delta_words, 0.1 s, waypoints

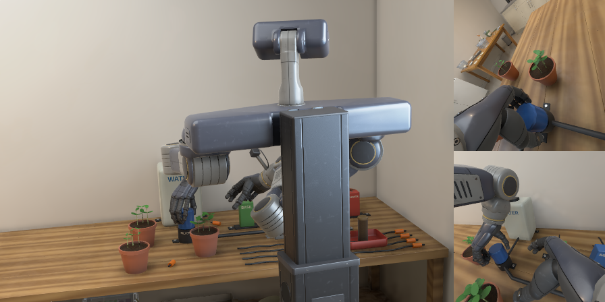R -11 615 2022, -71 69 -12, -18 0 98, 87, tips 15 -4 124, 24 98 125, 6 97 125, -10 40 66, -21 39 60. L -175 665 2051, 6 100 6, 67 -9 74, 63, tips 15 -7 125, 21 -86 126, 4 -86 125, -13 -86 122, -27 -88 109. Base. Camera 754, -1 21 98, 100 5 0

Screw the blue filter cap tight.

R right 0t500501500i500500500m500500500r500500500l499500500 L right 1 away 1 cw 1 close 18t500489500i500511500m500512500r500512500l500511500 B500500500
